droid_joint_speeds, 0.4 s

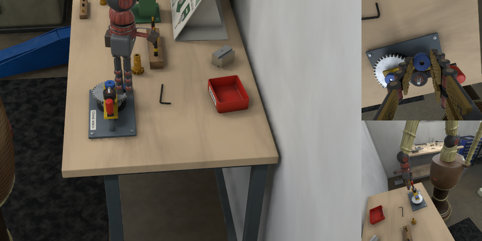R joints 5 18 33 101 0 28 -153, 527 -45 154, -1 0 -100, -55 -84 0, 29. Torso joints 409. Camera 69 -1293 1181, 34 67 -66, 90 -44 1

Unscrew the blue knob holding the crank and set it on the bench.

[0.16, 0.49, 0.01, -0.43, 0.00, -0.07, 0.93, 0.85, 0.000]
